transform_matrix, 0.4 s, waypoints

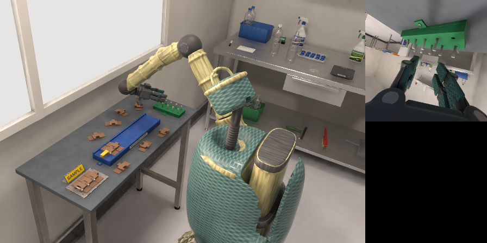R 648 -423 106, -58 -73 -36, 78 -63 0, 44. Base. Camera -268 1087 1100, 38 -75 -55, -86 -50 9
matrix: 0.225 0.780 -0.584 0.648 0.287 -0.626 -0.725 -0.423 -0.931 -0.005 -0.364 0.106; gripper: 0.044
base: 0.000 0.000 0.000

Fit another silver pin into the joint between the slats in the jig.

matrix: 0.220 0.776 -0.591 0.649 0.266 -0.630 -0.729 -0.431 -0.939 0.003 -0.345 0.106
